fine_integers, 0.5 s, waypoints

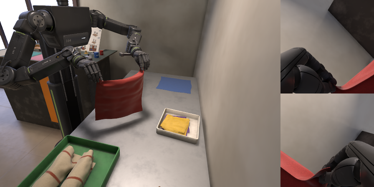R 506 -231 1104, 64 -7 -76, 74 -20 64, 0, tips 12 37 105, 17 44 106, 2 39 105, -11 38 102, -23 40 92. L 611 -23 1111, 51 -39 -76, -61 46 -64, 0, tips 10 -35 104, 17 -40 105, 2 -38 105, -11 -38 102, -23 -40 92. Base. Camera 972 -708 1383, -42 77 -48, 87 49 3
50563,-23145,110448,20096,15948,6702,0,1197,3739,10501,1743,4433,10613,208,3856,10532,-1093,3827,10228,-2280,4019,9203,61108,-2332,111126,-11952,24138,-8804,0,1040,-3457,10445,1735,-3987,10473,225,-3794,10518,-1090,-3771,10236,-2315,-3977,9193,0,0,0

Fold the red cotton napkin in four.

50678,-22932,110430,20107,15944,6704,0,1534,6331,9280,1621,2722,9880,392,3072,10114,-1090,3847,10224,-2272,4060,9202,61217,-2187,111072,-11954,24144,-8792,0,1591,-5902,9268,1596,-2562,9834,446,-3075,10148,-1089,-3766,10236,-2315,-3973,9192,7813,10048,-2150
